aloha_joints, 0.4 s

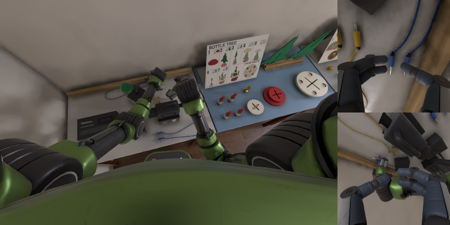R joints -26 -7 135 -25 -87 -112, 460 -56 265, 30 38 -88, -77 63 1, 14, tips 0 -16 129, 12 15 131, -12 15 131. L joints -23 26 56 -29 -49 -134, 647 24 29, 3 1 -100, 99 17 3, 25, tips 0 22 130, 12 -20 131, -12 -20 131. Torso joints 695. Base. Camera 90 -6 895, 37 -3 -93, -9 -100 0
[-0.406, 0.454, 0.976, -0.506, -0.854, -2.343, 0.20, 0.000, 0.022, 0.130, 0.012, -0.020, 0.131, -0.012, -0.020, 0.131, -0.457, -0.121, 2.358, -0.443, -1.514, -1.957, 0.11, 0.000, -0.016, 0.129, 0.012, 0.015, 0.131, -0.012, 0.015, 0.131, 0.695, 0.000, 0.000, 0.000]

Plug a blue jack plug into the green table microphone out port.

[-0.405, 0.470, 0.884, -0.525, -0.781, -2.306, 0.20, 0.000, 0.021, 0.130, 0.012, -0.020, 0.131, -0.012, -0.020, 0.131, -0.457, -0.121, 2.358, -0.443, -1.514, -1.957, 0.11, 0.000, -0.016, 0.130, 0.012, 0.015, 0.130, -0.012, 0.015, 0.130, 0.695, 0.000, 0.000, 0.000]
